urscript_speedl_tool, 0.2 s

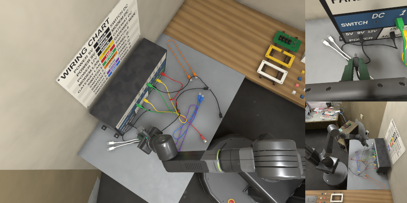R -63 1003 148, -45 84 30, 55 0 84, 12. Base. Camera 1878, -1 95 30, 100 1 0

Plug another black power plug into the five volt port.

speedl(in_tool([0.043, -0.039, 0.145, 0.05, 0.01, -0.08]), a=5)
rq_move(255)
set_base([0.000, 0.000, 0.00])
